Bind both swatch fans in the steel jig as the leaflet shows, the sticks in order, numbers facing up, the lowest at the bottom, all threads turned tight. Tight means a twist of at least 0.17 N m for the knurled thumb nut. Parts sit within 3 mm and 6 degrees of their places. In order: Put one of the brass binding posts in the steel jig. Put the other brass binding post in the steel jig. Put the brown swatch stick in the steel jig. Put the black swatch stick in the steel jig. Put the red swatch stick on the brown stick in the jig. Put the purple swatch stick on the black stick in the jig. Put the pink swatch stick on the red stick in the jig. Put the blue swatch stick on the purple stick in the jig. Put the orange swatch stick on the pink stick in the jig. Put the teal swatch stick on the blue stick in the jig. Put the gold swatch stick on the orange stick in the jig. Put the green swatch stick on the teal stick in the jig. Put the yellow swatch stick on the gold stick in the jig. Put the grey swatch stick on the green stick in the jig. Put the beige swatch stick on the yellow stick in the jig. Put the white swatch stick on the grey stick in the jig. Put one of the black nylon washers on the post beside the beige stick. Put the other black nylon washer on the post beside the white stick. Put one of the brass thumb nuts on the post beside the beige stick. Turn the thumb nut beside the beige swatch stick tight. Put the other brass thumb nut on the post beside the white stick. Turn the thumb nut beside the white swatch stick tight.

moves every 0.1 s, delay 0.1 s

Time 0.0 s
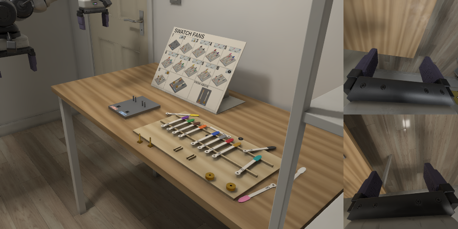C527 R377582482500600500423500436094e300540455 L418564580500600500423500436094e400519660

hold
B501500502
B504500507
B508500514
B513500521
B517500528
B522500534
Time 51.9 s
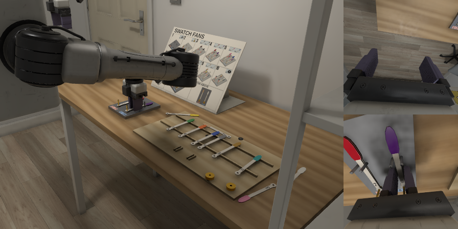C527 R464633528501600500564500423018e506570460 L383564582500600500563500423094e303519565

R501483500
R501477500
R502479498500502500500
R505487494500505501500
R511496485500511500500
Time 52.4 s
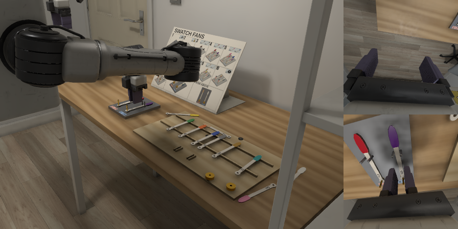C527 R465624528500600500563500422018e509565459 L383564582500600500563500423094e303519565

R519499475500519500500
R528500465500527500500
R536500457500534500500
R540501450500539500500
R542501447500541500500
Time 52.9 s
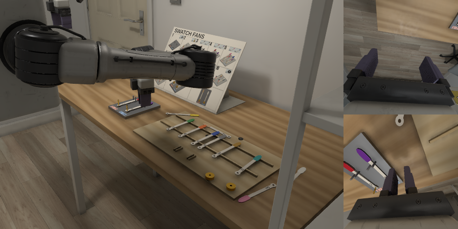C527 R479623511500600500521500402018e520566437 L383564582500600500563500423094e303519565

R543500447499542500500
R543500447499543501500
R543500447500543501500
R543501446500542500500
R543500446499542500500e498491437
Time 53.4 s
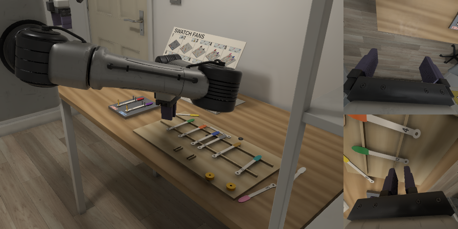C527 R502623483500600500446500416018e526565402 L383564582500600500563500423094e303519565

R542500447499542500500
R543500447500542500500
R543501446500542500500
R543500446499542500500
R543500447499542500500
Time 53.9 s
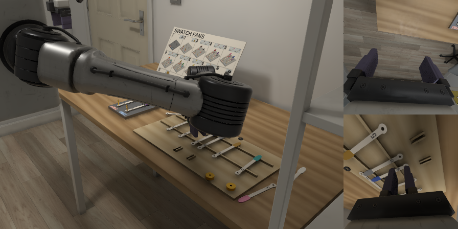C527 R525623455499600500403499478018e521561373 L383564582500600500563500423094e303519565

R543500447500542500500
R543500447500542499500
R542501447499542500500
R541502449500541500500e488492479
R538508453500537500500e491493485
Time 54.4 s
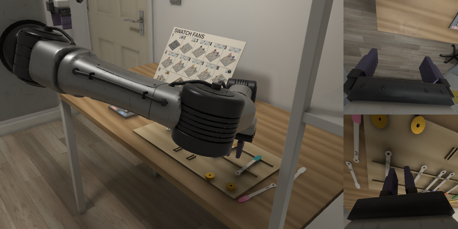C527 R549623427499600500415499553018e513557355 L383564582500600500563500423094e303519565

R531518461500530499500
R523522472499523499500
R514520482499515500500
R508512491500507500500
R503505496
